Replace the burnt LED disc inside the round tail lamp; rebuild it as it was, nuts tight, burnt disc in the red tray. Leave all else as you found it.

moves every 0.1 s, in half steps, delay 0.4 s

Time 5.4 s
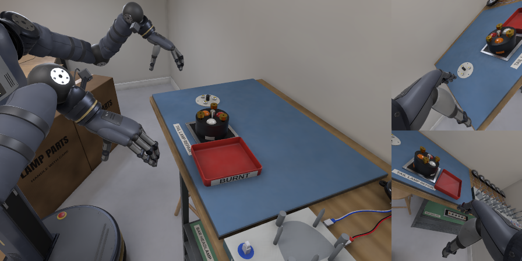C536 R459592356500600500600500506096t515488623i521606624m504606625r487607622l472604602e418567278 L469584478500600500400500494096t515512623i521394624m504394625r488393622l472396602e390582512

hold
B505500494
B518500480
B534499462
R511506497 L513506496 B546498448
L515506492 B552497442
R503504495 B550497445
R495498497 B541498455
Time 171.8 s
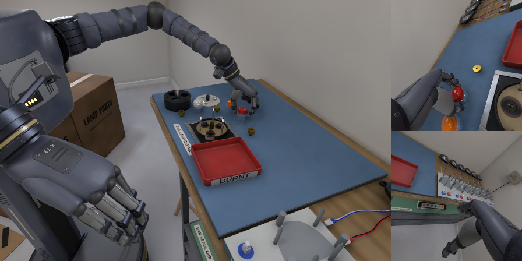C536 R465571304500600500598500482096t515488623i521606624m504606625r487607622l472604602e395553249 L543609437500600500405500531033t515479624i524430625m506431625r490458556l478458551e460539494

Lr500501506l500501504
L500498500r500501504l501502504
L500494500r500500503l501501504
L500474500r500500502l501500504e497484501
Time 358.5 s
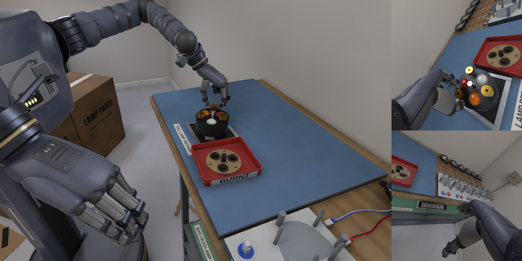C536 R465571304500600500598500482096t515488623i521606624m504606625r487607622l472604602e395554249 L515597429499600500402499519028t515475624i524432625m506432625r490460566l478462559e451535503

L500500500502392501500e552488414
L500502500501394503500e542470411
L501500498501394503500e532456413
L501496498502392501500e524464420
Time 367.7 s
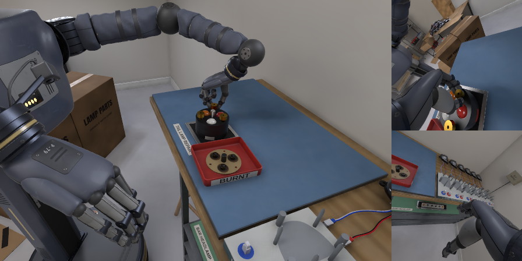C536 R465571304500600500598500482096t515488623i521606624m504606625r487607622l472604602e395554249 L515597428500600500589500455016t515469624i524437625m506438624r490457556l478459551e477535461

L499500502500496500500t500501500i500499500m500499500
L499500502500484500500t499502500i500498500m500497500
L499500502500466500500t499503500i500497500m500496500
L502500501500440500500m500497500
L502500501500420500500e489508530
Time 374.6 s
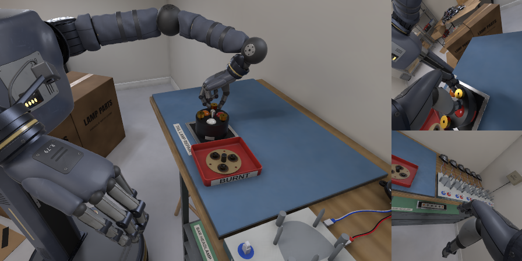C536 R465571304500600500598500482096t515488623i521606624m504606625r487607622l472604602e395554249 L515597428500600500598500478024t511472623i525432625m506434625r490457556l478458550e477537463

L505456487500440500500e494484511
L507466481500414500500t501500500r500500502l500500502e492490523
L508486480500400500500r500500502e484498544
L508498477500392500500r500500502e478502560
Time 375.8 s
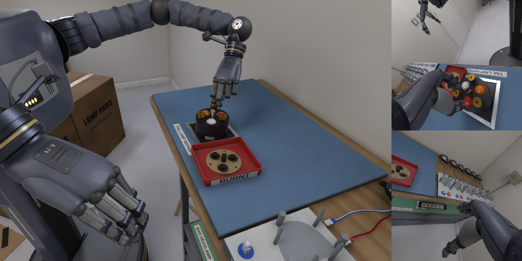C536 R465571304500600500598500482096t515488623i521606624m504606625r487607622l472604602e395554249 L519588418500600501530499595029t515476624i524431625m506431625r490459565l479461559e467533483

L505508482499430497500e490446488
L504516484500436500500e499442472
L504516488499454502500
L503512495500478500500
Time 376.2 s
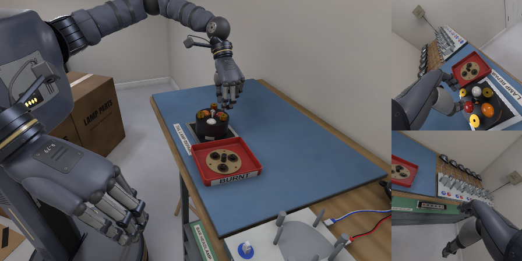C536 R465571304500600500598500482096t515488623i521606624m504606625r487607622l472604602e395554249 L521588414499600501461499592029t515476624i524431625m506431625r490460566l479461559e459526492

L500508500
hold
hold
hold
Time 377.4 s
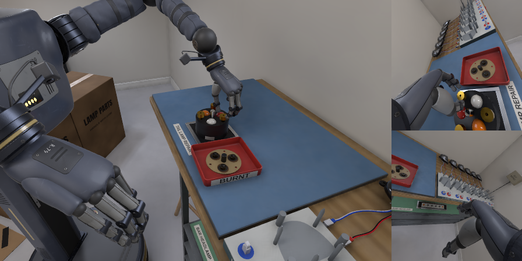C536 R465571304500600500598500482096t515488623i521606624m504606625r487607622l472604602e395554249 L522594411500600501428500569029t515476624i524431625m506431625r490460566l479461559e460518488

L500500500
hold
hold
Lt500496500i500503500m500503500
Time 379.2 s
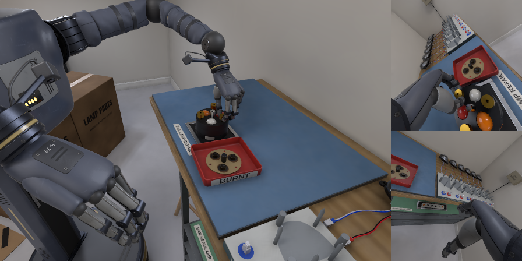C536 R465571304500600500598500482096t515488623i521606624m504606625r487607622l472604602e395554249 L522597411500600500457500590016t519468623i524437625m505438624r490460562l479460556e461534492

L499498497500524500500
L501498498500552500500t493479491r500499499l500499499
L502498496500546500500
hold
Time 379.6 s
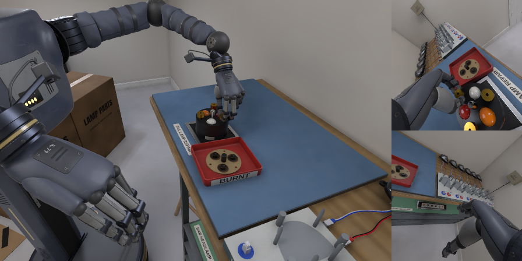C536 R465571304500600500598500482096t515488623i521606624m504606625r487607622l472604602e395554249 L522597411500600500465500594015t520467623i523437624m505438624r490460558l479460553e462535491

Lt492479492r499499499l500499499
L499498497500502500500
hold
hold
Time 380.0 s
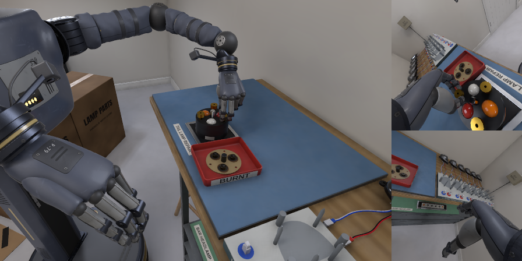C536 R465571304500600500598500482096t515488623i521606624m504606625r487607622l472604602e395554249 L522597411500600500490500599015t519467623i524437624m505438624r490459557l478459552e465539488

L501498498501528498500t492479491r500499500
L501498498501550498500
L502498496500540500500e521502468
hold
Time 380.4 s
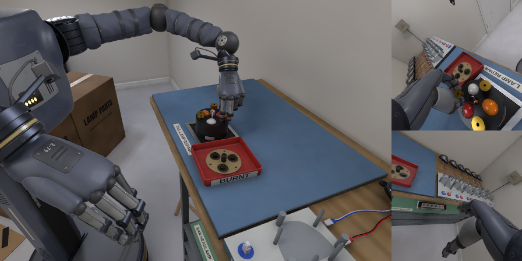C536 R465571304500600500598500482096t515488623i521606624m504606625r487607622l472604602e395554249 L522597411500600500492500600015t518468623i524437624m505438624r490458556l478458551e465540488

hold
hold
Lt492479492
L501498498502504501500
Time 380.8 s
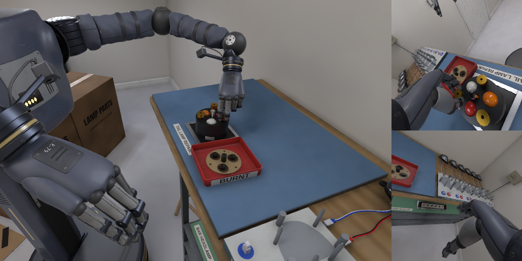C536 R465571304500600500598500482096t515488623i521606624m504606625r487607622l472604602e395554249 L522597411500600500515500599015t517468623i524437624m505438624r490457556l478458551e468541484

L502498496502530501500
L502498496501558498500
L502498496501548498500
L502498496500522500500
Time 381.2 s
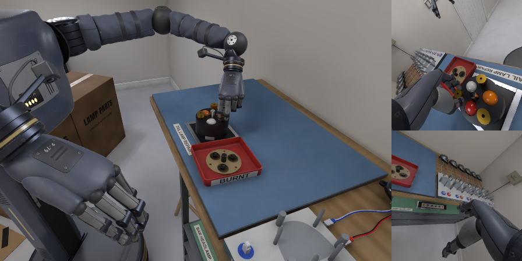C536 R465571304500600500598500482096t515488623i521606624m504606625r487607622l472604602e395554249 L522597411500600500516500599015t516468623i524437624m505438624r490457556l478458551e468541483

hold
hold
hold
L500498496503538499500
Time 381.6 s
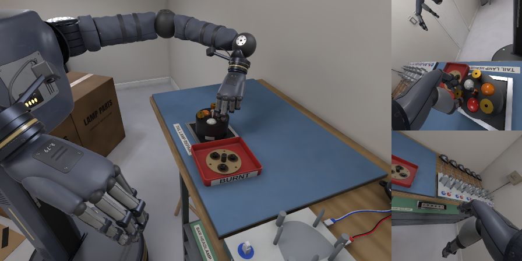C536 R465571304500600500598500482096t515488623i521606624m504606625r487607622l472604602e395554249 L522597411500600500543500590015t514468623i524438624m505438624r490457556l478458551e472543477

L500498496503572499500e531498424
L500498496500556500500
L500498496500522500500
hold
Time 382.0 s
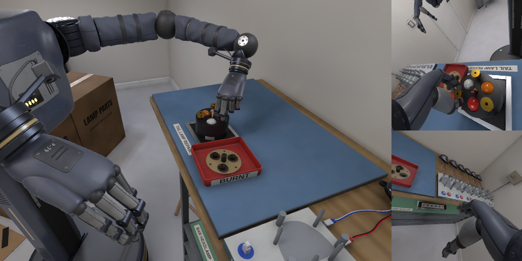C536 R465571304500600500598500482096t515488623i521606624m504606625r487607622l472604602e395554249 L522597411500600499545501589015t514468623i524438624m505438624r490457556l478458551e472543476

hold
hold
L500498496503534499500
L500498496503560499500
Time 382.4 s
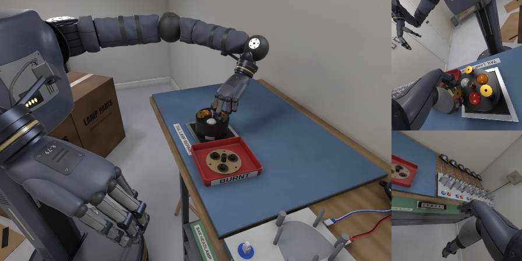C536 R465571304500600500598500482096t515488623i521606624m504606625r487607622l472604602e395554249 L522597411500600499572501569015t515468623i524437624m505438624r490457556l478458551e476543466

L500498496502546501500
hold
Lt493480492i498512496m502508497
L498498499501502498500
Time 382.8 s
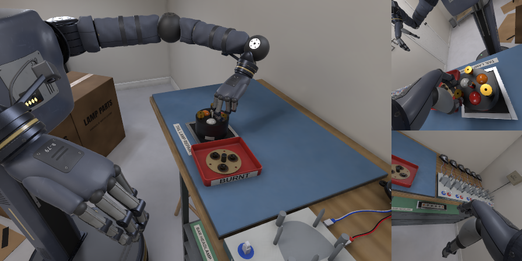C536 R465571305500600500598500482096t515488623i521606624m504606625r487607622l472604602e395554249 L522597411500600499578500562015t514468623i524437624m505438624r490457556l478458551e477543463

hold
hold
L499498497501530498500t494481492i498511496m500507497
L499498497500554500500e508492446
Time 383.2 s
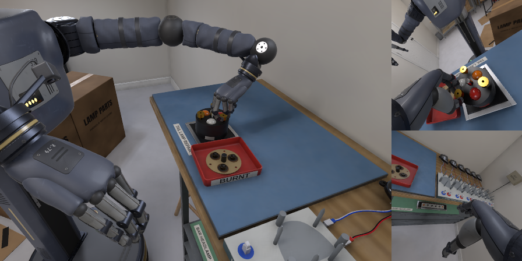C536 R465571304500600500598500482096t515488623i521606624m504606625r487607622l472604602e395554249 L522597411499600500589501546016t514468623i524437624m505438624r490457556l478458551e479544457

L499498497502542501500t494482493i498510496m500507497
Lt495480492i498511496
hold
hold
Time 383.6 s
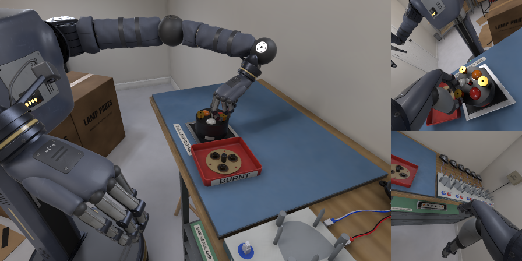C536 R465571304500600500598500482096t515488623i521606624m504606625r487607622l472604602e395554249 L522597411500600499592500539016t514468623i524438624m507437624r490457556l478458551e479544455

L498498499501532498500
L498498499501560498500e505484455
L499498497500546500500t495479492m500509497
Lt502479493i497515495m499509497
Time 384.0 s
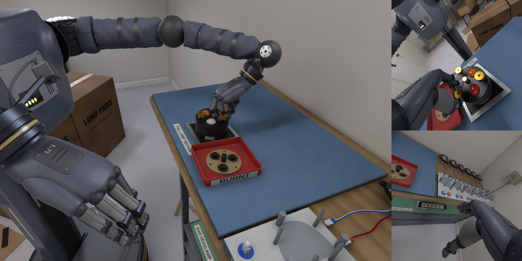C536 R465571304500600500598500482096t515488623i521606624m504606625r487607622l472604602e395554249 L522597411500600500598500522016t514468623i524437624m507437624r490457556l478458551e480543450

hold
L499498502500502500500t504480494
Lt503486496i498512497m500506498
Lt501495498i500504499m500502499
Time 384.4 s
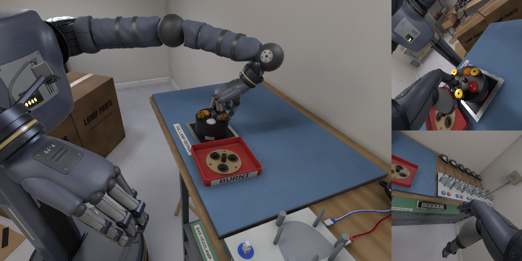C536 R465571304500600500598500482096t515488623i521606624m504606625r487607622l472604602e395554249 L522597410500600500600500495014t508466622i524437624m507439624r490457556l478458551e480541444

L499500502501498498500t499500500i500499500m500499500
L501500503t499501500i500498500m500497500
L501500503500500500500t499502500i500497500m500496500
L500500500t500503500i500496500m500496500
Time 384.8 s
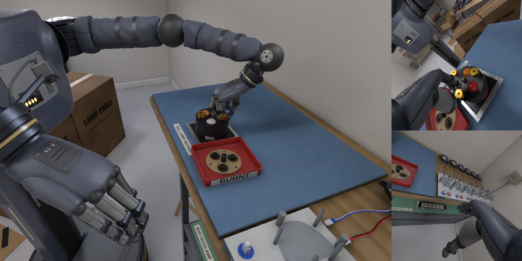C536 R465571304500600500598500482096t515488623i521606624m504606625r487607622l472604602e395554249 L522597410500600499600500493014t509467623i523437625m507439624r490457556l478458551e480541444

hold
Lt502504500i500499500m500497500r500501502l500502502
Lt504504500r500501504l500501502
L500500500500498500500t505503501i500499500m500498501l501502505
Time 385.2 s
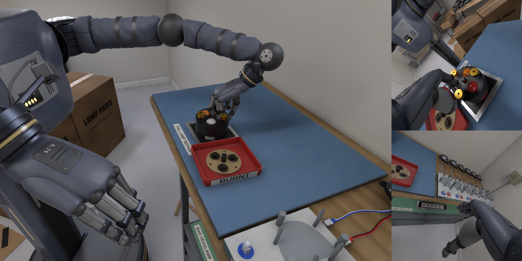C536 R465571304500600500598500482096t515488623i521606624m504606625r487607622l472604602e395554249 L522597411501600500600499494019t508469623i524434625m507436624r490457556l478458551e480541444

L500494500t504502501r500501506l501501503
L500480500500500500500t503501501l501502504e499480497
L495464502500488500500r500501504e496464512
L485456503500456500500r500500502l501501503e493464548
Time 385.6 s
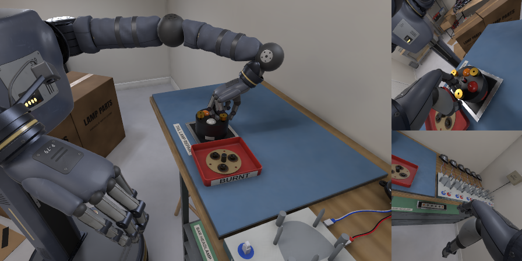C536 R465571304500600500598500482096t515488623i521606624m504606625r487607622l472604602e395554249 L522597410500600500600500494026t510473623i524432625m507432624r490458558l478459552e480541444

L476460508500424500500r500500502e487474590
L470478509500404500500e475478618
L468492510497394501500l500499501e460482633
L464498508497390501500e448486635
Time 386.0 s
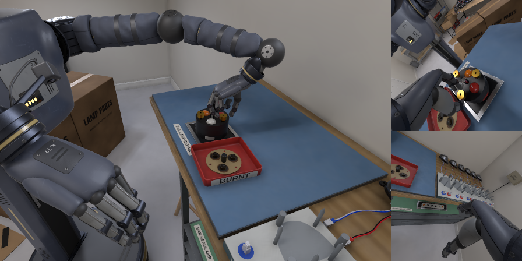C536 R465571304500600500598500482096t515488623i521606624m504606625r487607622l472604602e395554249 L521593410500600500600500498030t514476624i524431625m507431625r490459564l479461557e480537445

L463498506497390501500e435486629
L464498504498390499500e427480613
L468500506498394499500e425478596
L470498505497404501500e433474573
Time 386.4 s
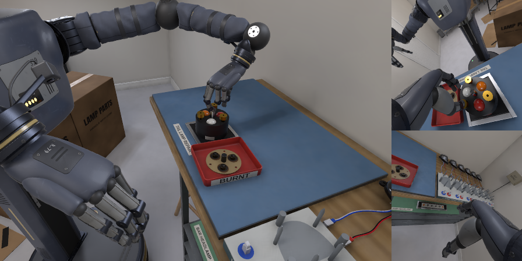C536 R465571304500600500598500482096t515488623i521606624m504606625r487607622l472604602e395554249 L516588412501600501581499559030t515476625i524431625m507431625r490459566l479461559e475532467

L473500504497414501500e442466551
L478510504500428500500e456478536
L481520501500442500500e474500525
L488518501499464502500e487512516
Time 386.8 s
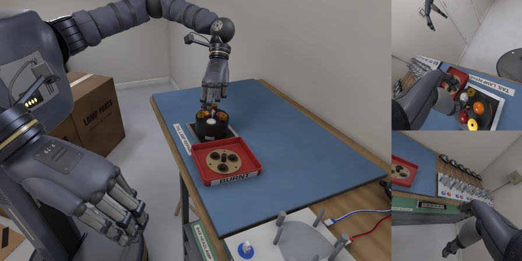C536 R465571304500600500598500482096t515488623i521606624m504606625r487607622l472604602e395554249 L509588413501600501514499599030t515476625i524431625m507431625r490459566l479461560e460528491

L496510500499484502500e495514509
L502502501500496500500
L502500501
hold
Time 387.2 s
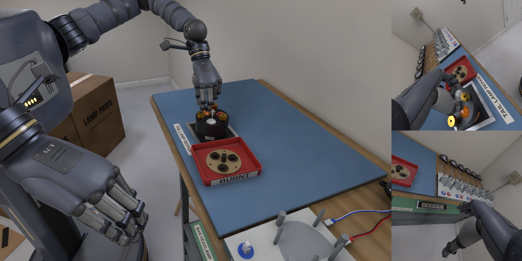C536 R465571304500600500598500482096t515488623i521606624m504606625r487607622l472604602e395554249 L504590414500600501461499592030t515476625i524431625m507431625r490459566l479461560e451524499

hold
L500512500
L500524500
L500526500
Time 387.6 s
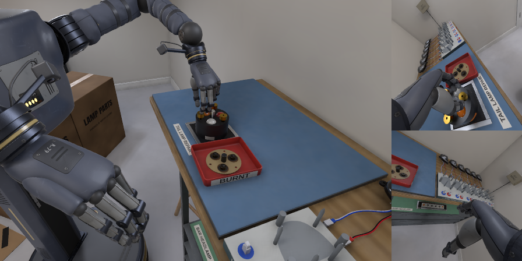C536 R465571304500600500598500482096t515488623i521606624m504606625r487607622l472604602e395554249 L503591414500600500454500589030t515476625i524431625m507431625r490459566l479461560e451525501

L500518500
L500512500e503516504
L500508500e502522505
Le501512503
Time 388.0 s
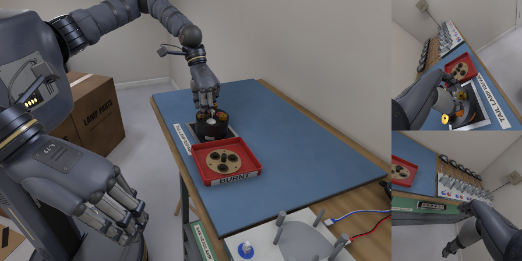C536 R465571304500600500598500482096t515488623i521606624m504606625r487607622l472604602e395554249 L503594414500600500455499589030t515476625i524431625m507431625r490459566l479461560e451526500

hold
hold
hold
Lt500494500i500504500m500505500
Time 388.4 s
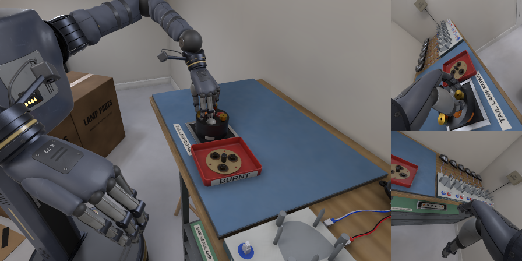C536 R465571304500600500598500482096t515488623i521606624m504606625r487607622l472604602e395554249 L503597414500600501455499589030t515476625i524431625m507431625r490459566l479461560e452529501

L499500502500502500500
Lt500494500i500504500m500505500
L500500500500502500500t500500499i500504501
L501500498500502500500t501493498i500502500m499503499l500500499
L499500497500506500500t501486496i499504498m499506497r500500497l500500497
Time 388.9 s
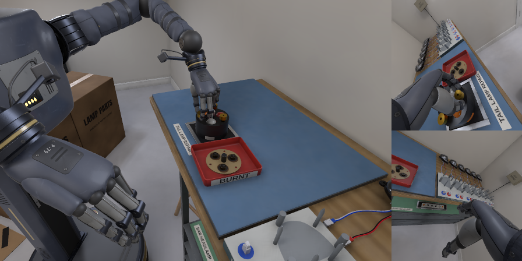C536 R465571304500600500598500482096t515488623i521606624m504606625r487607622l472604602e395554249 L503597414500600501455499589027t515474625i524432625m507432626r490459566l479461560e452530501

L500500500500518500500t501488497i499502498m500504498l501500497
L500500500500532500500t501487497i499504499m500505498r500500497
L501498498500552500500t501484495i499506498m500507497r500500497l501499498
L501498498498564499500t500483494i499508497m500508496l500500498
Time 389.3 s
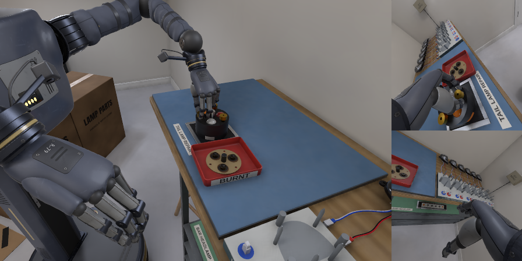C536 R465571304500600500598500482096t515488623i521606624m504606625r487607622l472604602e395554249 L503597414500600501456499590020t515471624i524436626m506437626r490459566l479461559e452530501

L501498498498546499500i499509497m500509496r500500497l500500498
Lt500481494i499509498r500500497l500500498
Lt501477492i499511497m499511496l500499498
L499498497500500500500t501474490i499513496m499512495r500499497l500499498
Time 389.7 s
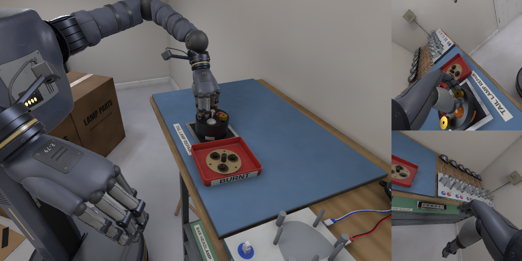C536 R465571304500600500598500482096t515488623i521606624m504606625r487607622l472604602e395554249 L503597414500600501478499598017t516469624i523436625m506437625r490459562l479460556e454533500

L499498497500508500500t501477491i499511496m499511495l500499498e506494492
L501500498500542500500t500479493i499509497m500509496e520502479
L501498498500574500500t500482494i498508498m500508497r500499499l500499499
L499498497500558500500t499484495i498507498m500507497
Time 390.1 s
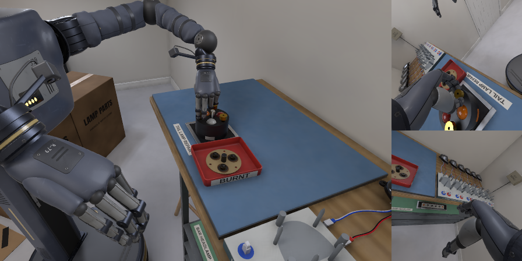C536 R465571304500600500598500482096t515488623i521606624m504606625r487607622l472604602e395554249 L503597414500600500498500600016t516468624i523436625m506438625r490460559l479460553e456535498

Lt499486495i499506498m500506497r499499499
Lt499487496i499505498m500505498r499499499
L498498499500500500500t499488497m500504499
Lt499486496m500506498
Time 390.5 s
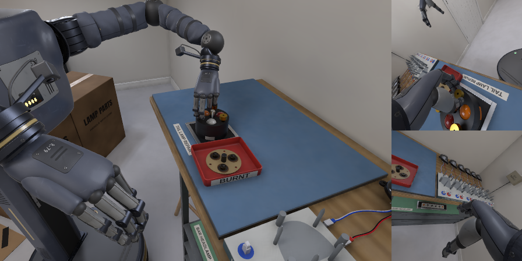C536 R465571304500600500598500482096t515488623i521606624m504606625r487607622l472604602e395554249 L503597414500600500526500596016t516468624i524437625m506438625r490459557l478459551e461536493

L501500498500506500500t499484495i499507498m500507497
L501500498500542500500
L499500497500574500500t499485495i500506498e540504444
L499500497500558500500
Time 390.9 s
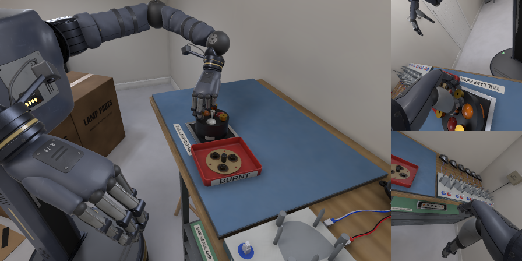C536 R465571304500600500598500482096t515488623i521606624m504606625r487607622l472604602e395554249 L503597414500600500536500593017t515469624i523436625m506438625r490457556l478458551e462537492

hold
hold
Lt499483495
L500498500502508501500m499507497
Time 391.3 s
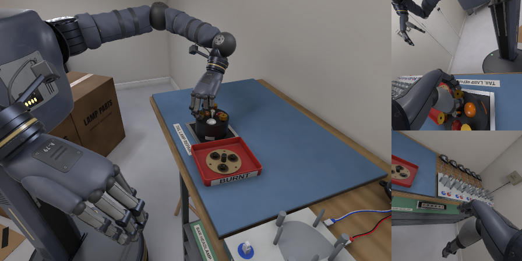C536 R465571304500600500598500482096t515488623i521606624m504606625r487607622l472604602e395554249 L503597414500600500561500580017t515469624i523437625m507438625r490457556l478458551e466538486

L501500498502544501500
L499500497500574500500t500484495e534502439
L499498497500556500500t500485495
L499498497500522500500
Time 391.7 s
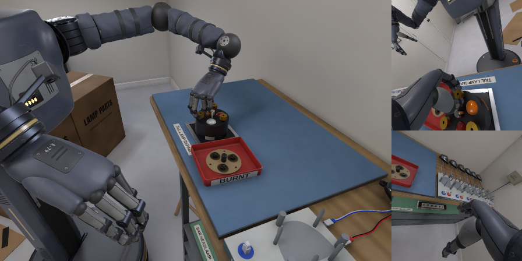C536 R465571304500600500598500482096t515488623i521606624m504606625r487607622l472604602e395554249 L503597414500600500568500573017t515469624i524437624m507438625r490457556l478458551e468538484

hold
hold
L498500499501542498500
L498500499501578498500e523494442
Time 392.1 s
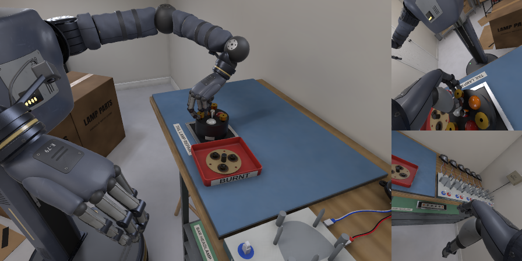C536 R465571304500600500598500482096t515488623i521606624m504606625r487607622l472604602e395553249 L503597414500600500590500544016t515468624i524436625m506438625r490457556l478458551e473538475

L499498497502560501500
L499498497502524501500
Lt499483494i498507498
hold
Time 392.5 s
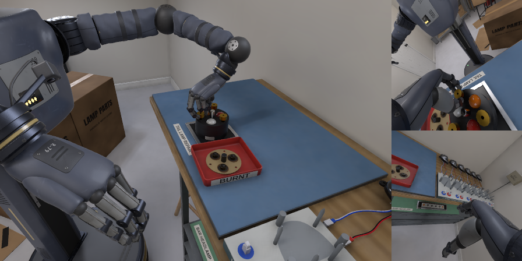C536 R465571305500600500598500482096t515488623i521606624m504606625r487607622l472604602e395553249 L503597414501600500595499532016t515469624i524436625m506438625r490457556l478458551e474539472

L498500499500506500500
L498500499500542500500
L496498498500574500500t500482494i499508498m500508497e510494463
L496498498500558500500
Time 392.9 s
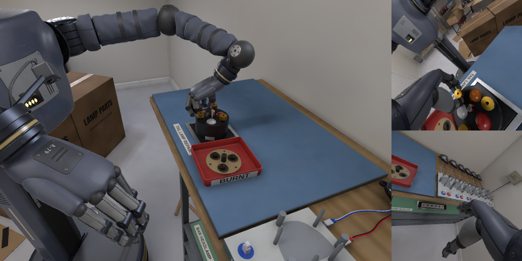C536 R465571304500600500598500482096t515488623i521606624m504606625r487607622l472604602e395554249 L503597414500600500600500505016t515468624i524436625m506438625r490457556l478458551e476538466

hold
Lt499482494
Lt498483494
L498500499500508500500t498484495i499507498m500507497e500492496
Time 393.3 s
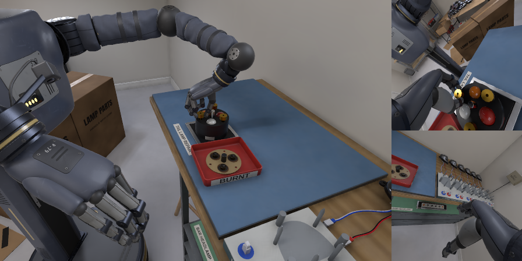C536 R465571304500600500598500482096t515488623i521606624m504606625r487607622l472604602e395554249 L503597414500600500597500477016t515468624i523436625m506438625r490457556l478458551e477537462

L498500499500542500500e500474482
L497500501500574500500t499485495i499506498
L498498499500558500500m500507497e502484483
L498498499500524500500
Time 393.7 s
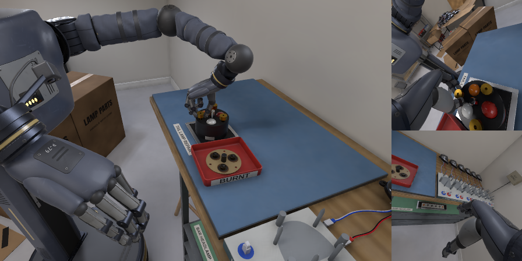C536 R465571304500600500598500482096t515488623i521606624m504606625r487607622l472604602e395554249 L503597414500600500595500468016t515468624i523436625m506438625r490457556l478458551e478537461

hold
Lt499483495i499507498m500508497
Lt499487496i499506499m500506498
Lt500496499i500502500m500502499
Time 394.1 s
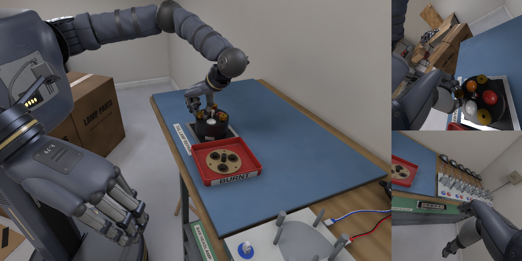C536 R465571304500600500598500482096t515488623i521606624m504606625r487607622l472604602e395554249 L503597413500600500577500436016t515468624i523436625m506438625r490457556l478458551e478533457

L497500501500496500500t500501500i500499500m500499500
L497500501500482500500t500502500i500498500m500498500
L500500500500466500500t500503500i500496500m500497500
L502500501500440500500i500497500m500497500e496504516
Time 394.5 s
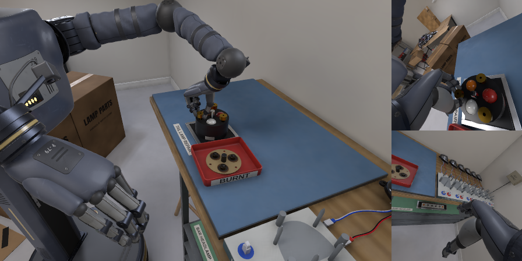C536 R465571304500600500598500482096t515488623i521606624m504606625r487607622l472604602e395554249 L503597413500600499575500434017t515469624i523436625m507438625r490457556l478458551e478533457

L501500503500418500500i500501500
L500500504500408500500t500501500i500501500m500498500r500502503l500500502
L501500503500408500500t500501500r500502506l501502505e483506554
L501500503500408500500i500499500r500501505l500501503
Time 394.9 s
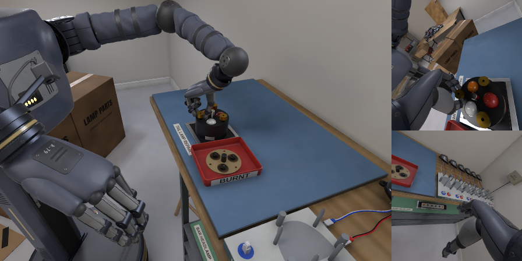C536 R465571304500600500598500482096t515488623i521606624m504606625r487607622l472604602e395554249 L503597413500600500586500449023t515472624i524433625m507435625r490457556l478458551e478534458

L499498502500406500500t500501500m500499500l501502505e474500568
L497500501500406500500i500499500r500500502
L499498502498410499500e462496573
L499498502497422501500r500500502l500500502
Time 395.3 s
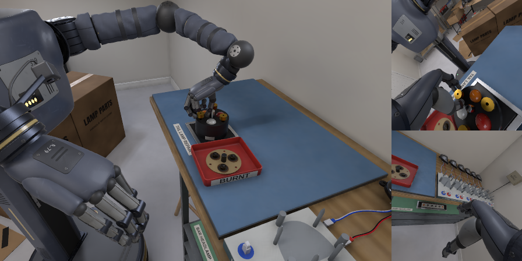C536 R465571304500600500598500482096t515488623i521606624m504606625r487607622l472604602e395554249 L503597414501600500599499514025t515473624i524434625m507433625r490459560l478459554e476535466

L499498502497440501500r500500502
L498500499500466500500r500500502
Lr500500502
hold
